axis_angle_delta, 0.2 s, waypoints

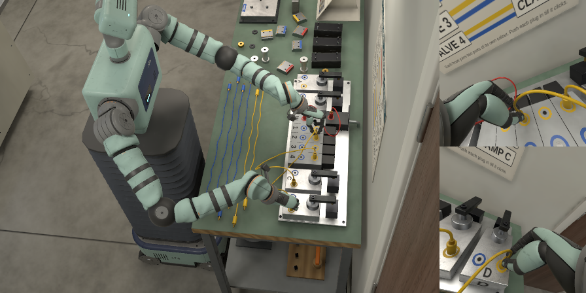R 585 -287 87, 10 30 -95, 95 -31 0, 0, tips 13 29 104, 14 46 105, 5 37 57. L 650 23 87, 9 -29 -95, -96 -29 0, 0, tips 14 -29 105, 14 -46 105, 5 -37 56. Base. Camera 687 -1132 1615, -20 56 -80, 98 16 -13

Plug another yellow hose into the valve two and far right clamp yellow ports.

right position: 0.0 -0.2 1.1; rotation: -0.90 0.10 0.43 0.6; thumb: 0.1 0.0 0.0; index: 0.0 0.2 0.0; middle: 0.0 0.0 0.0
left position: -0.1 0.2 1.0; rotation: 1.00 0.01 0.01 0.6; thumb: 0.1 0.0 0.0; index: 0.0 -0.2 0.0; middle: 0.0 0.0 0.0
